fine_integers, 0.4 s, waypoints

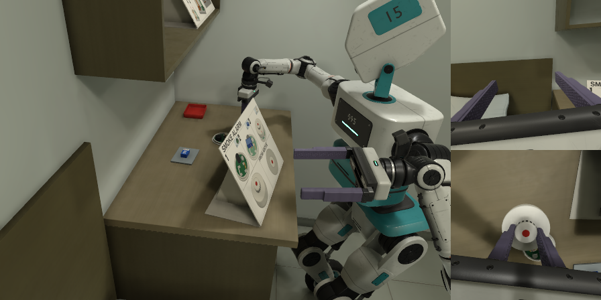R 356 -465 90, 1 -1 -100, 62 79 0, 46. L 473 340 370, 96 -27 -7, -27 -96 7, 128. Base. Camera 802 950 814, -21 -84 -51, -97 22 4
35559,-46493,9011,10213,29572,-95,4606,47252,33980,37035,21271,-2140,19650,12800,0,0,0

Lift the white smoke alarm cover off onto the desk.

31665,-46073,4870,18195,25596,-30,3666,47251,33971,37004,21283,-2132,19643,12800,7,2,2
